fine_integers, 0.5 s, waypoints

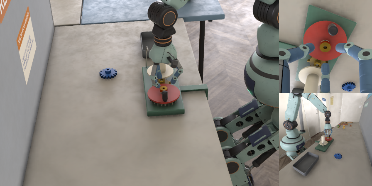R 393 189 101, 1 0 -100, 98 -19 1, 48, tips 0 -33 146, 27 16 146, -27 16 146. Base. Camera 505 1533 1004, -2 -82 -58, -100 5 -5
39250,18872,10051,24248,19917,109,4764,0,-3279,14596,2717,1560,14603,-2721,1557,14603,0,0,0

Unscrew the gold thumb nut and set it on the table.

39241,18837,6819,24248,19917,118,5024,0,-3279,14696,2917,1660,14703,-2921,1657,14703,-8,-18,0
